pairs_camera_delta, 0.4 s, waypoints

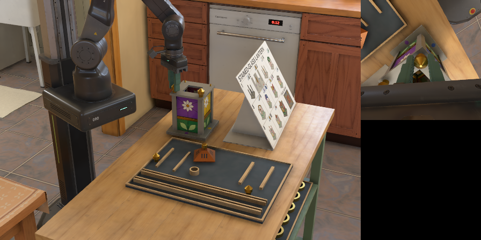R -22 -124 1917, 1 89 46, -55 -37 75, 24. Base. Camera 958, -1 -89 -46

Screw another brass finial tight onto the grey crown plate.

position x=+1 y=+0 z=+0 rotation rx=+0.3 ry=+21.4 rz=+11.0 grip=-24 | base forward=+0 left=+1 turn_left=+0.0
